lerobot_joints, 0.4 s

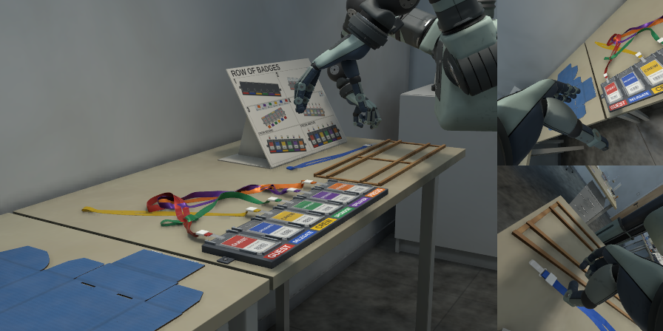R joints 119 22 -52 88 -53 -65 -162, 298 -482 58, -1 0 -100, -85 53 1, 15, tips 14 20 91, 14 59 92, 5 37 62, -8 34 56. L joints 154 3 -86 121 -71 -21 -36, 327 454 272, 0 0 -100, -100 0 0, 81, tips 13 10 103, 18 -89 104, 3 -90 105, -11 -90 102. Torso joints 667. Base. Camera 244 1477 427, 21 -95 -24, -98 -21 -2
{"right_j1.pos": 119.0, "right_j2.pos": 22.2, "right_j3.pos": -51.8, "right_j4.pos": 87.6, "right_j5.pos": -52.9, "right_j6.pos": -65.0, "right_j7.pos": -161.5, "right_grip.pos": 19, "right_thumb_x.pos": 14.3, "right_thumb_y.pos": 20.2, "right_thumb_z.pos": 90.5, "right_index_x.pos": 14.0, "right_index_y.pos": 59.2, "right_index_z.pos": 91.7, "right_middle_x.pos": 5.0, "right_middle_y.pos": 36.8, "right_middle_z.pos": 62.3, "right_ring_x.pos": -8.1, "right_ring_y.pos": 33.7, "right_ring_z.pos": 55.7, "left_j1.pos": 154.3, "left_j2.pos": 2.6, "left_j3.pos": -85.7, "left_j4.pos": 120.6, "left_j5.pos": -70.8, "left_j6.pos": -20.6, "left_j7.pos": -35.6, "left_grip.pos": 100, "left_thumb_x.pos": 12.6, "left_thumb_y.pos": 10.3, "left_thumb_z.pos": 103.3, "left_index_x.pos": 17.7, "left_index_y.pos": -89.0, "left_index_z.pos": 104.3, "left_middle_x.pos": 3.3, "left_middle_y.pos": -89.5, "left_middle_z.pos": 105.3, "left_ring_x.pos": -10.6, "left_ring_y.pos": -90.1, "left_ring_z.pos": 102.1, "t1.pos": 666.6, "forward.pos": 0.0, "left.pos": 0.0, "turn_left.pos": 0.0}

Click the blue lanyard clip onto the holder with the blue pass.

{"right_j1.pos": 119.1, "right_j2.pos": 22.0, "right_j3.pos": -51.8, "right_j4.pos": 87.7, "right_j5.pos": -52.9, "right_j6.pos": -64.9, "right_j7.pos": -161.5, "right_grip.pos": 19, "right_thumb_x.pos": 13.8, "right_thumb_y.pos": 20.1, "right_thumb_z.pos": 90.6, "right_index_x.pos": 14.1, "right_index_y.pos": 58.5, "right_index_z.pos": 91.6, "right_middle_x.pos": 5.0, "right_middle_y.pos": 36.3, "right_middle_z.pos": 61.6, "right_ring_x.pos": -8.1, "right_ring_y.pos": 33.8, "right_ring_z.pos": 55.0, "left_j1.pos": 154.3, "left_j2.pos": 2.9, "left_j3.pos": -85.7, "left_j4.pos": 120.4, "left_j5.pos": -70.8, "left_j6.pos": -20.6, "left_j7.pos": -35.6, "left_grip.pos": 100, "left_thumb_x.pos": 12.6, "left_thumb_y.pos": 10.3, "left_thumb_z.pos": 103.3, "left_index_x.pos": 17.7, "left_index_y.pos": -89.0, "left_index_z.pos": 104.3, "left_middle_x.pos": 3.3, "left_middle_y.pos": -89.5, "left_middle_z.pos": 105.3, "left_ring_x.pos": -10.6, "left_ring_y.pos": -90.1, "left_ring_z.pos": 102.1, "t1.pos": 666.6, "forward.pos": -3.5, "left.pos": -16.9, "turn_left.pos": 0.0}
